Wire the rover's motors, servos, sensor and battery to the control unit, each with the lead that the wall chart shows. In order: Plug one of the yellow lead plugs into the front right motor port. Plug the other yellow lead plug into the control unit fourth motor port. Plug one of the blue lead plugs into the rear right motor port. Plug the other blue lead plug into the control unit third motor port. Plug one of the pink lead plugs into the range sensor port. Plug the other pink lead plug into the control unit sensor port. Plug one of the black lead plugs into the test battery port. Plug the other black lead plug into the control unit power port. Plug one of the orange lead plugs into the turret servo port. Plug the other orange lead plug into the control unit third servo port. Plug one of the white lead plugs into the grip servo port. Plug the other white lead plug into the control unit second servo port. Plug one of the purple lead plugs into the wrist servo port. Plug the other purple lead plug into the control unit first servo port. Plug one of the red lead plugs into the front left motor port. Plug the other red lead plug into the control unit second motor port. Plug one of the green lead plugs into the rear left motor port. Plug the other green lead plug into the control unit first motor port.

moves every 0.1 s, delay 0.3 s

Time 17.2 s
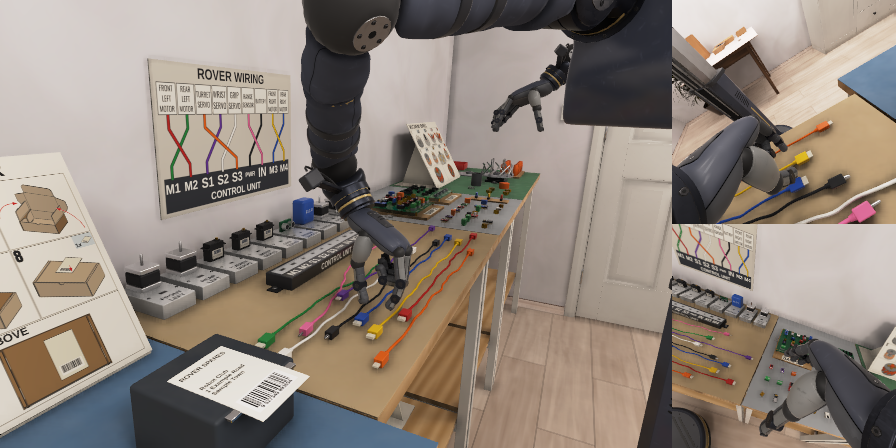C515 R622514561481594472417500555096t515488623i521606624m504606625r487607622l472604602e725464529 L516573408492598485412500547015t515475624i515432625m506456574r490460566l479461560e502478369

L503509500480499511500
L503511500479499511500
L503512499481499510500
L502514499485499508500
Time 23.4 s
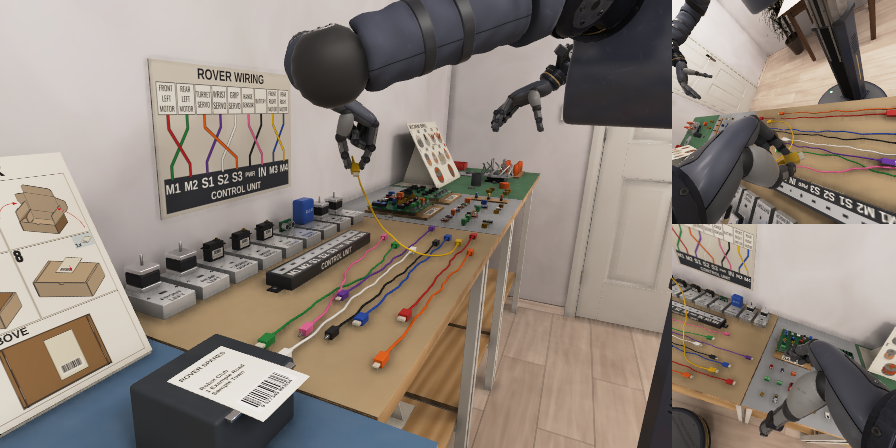C515 R622514561481594472417500555096t515488623i521606624m504606625r487607622l472604602e725464529 L509529478492599511404496474004t516467624i516442626m507455563r490457556l479459551e497493394

L495505568519480509500
L495507568519481510500
L495509568518481511500
L495511568517480513500
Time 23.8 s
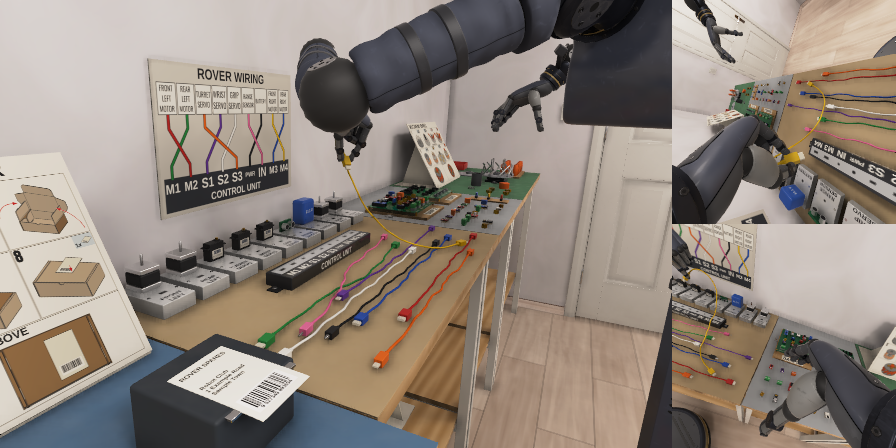C515 R622514561481594472417500555096t515488623i521606624m504606625r487607622l472604602e725464529 L506530504479593530414496450004t516467624i516442626m507455563r490457556l479459551e499499403

L496515568516480514500
L496522567515481514500
R500500500 L498534558513484512500
L499548545511487510500
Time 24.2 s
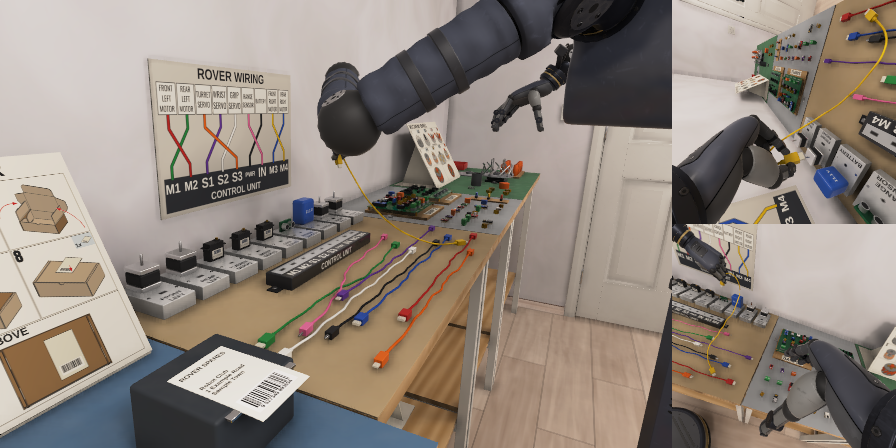C515 R622514561481594472417500555096t515488623i521606624m504606625r487607622l472604602e725464529 L502533533454579541432499427004t516467624i516442626m507455563r490457556l479459551e504509418

L500557528507492507500
L501558511
L501549501
L501539498
